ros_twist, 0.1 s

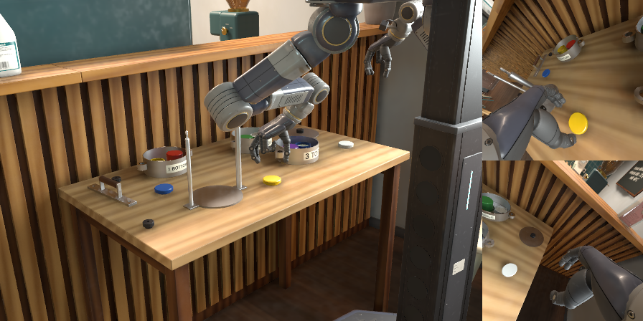R 401 -319 255, 0 0 -100, 100 0 0, 53, tips 15 13 124, 24 81 125, 6 81 125, -10 40 66, -22 39 59. L 320 206 80, 1 0 -100, -59 -81 0, 66, tips 15 -6 125, 24 -87 125, 6 -87 125, -10 -40 66, -21 -39 60. Base. Camera -787 1049 579, 78 -52 -34, -56 -83 -2

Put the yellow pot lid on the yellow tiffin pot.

right_twist: {linear: {x: 0.000, y: 0.000, z: 0.000}, angular: {x: 0.00, y: 0.00, z: 0.00}}
right_gripper: {position: 0.053}
right_thumb: {thumb_x: 0.000, thumb_y: 0.000, thumb_z: 0.000}
right_index: {index_x: 0.000, index_y: 0.000, index_z: 0.000}
right_middle: {middle_x: 0.000, middle_y: 0.000, middle_z: 0.000}
right_ring: {ring_x: 0.000, ring_y: 0.000, ring_z: 0.000}
right_little: {little_x: 0.000, little_y: 0.000, little_z: 0.000}
left_twist: {linear: {x: -0.012, y: -0.005, z: -0.099}, angular: {x: 0.03, y: 0.13, z: 0.01}}
left_gripper: {position: 0.066}
left_thumb: {thumb_x: 0.000, thumb_y: 0.000, thumb_z: 0.000}
left_index: {index_x: 0.000, index_y: 0.000, index_z: 0.000}
left_middle: {middle_x: 0.000, middle_y: 0.000, middle_z: 0.000}
left_ring: {ring_x: 0.000, ring_y: 0.000, ring_z: 0.000}
left_little: {little_x: 0.000, little_y: 0.000, little_z: 0.000}
cmd_vel: {linear: {x: 0.000, y: 0.000}, angular: {z: 0.00}}
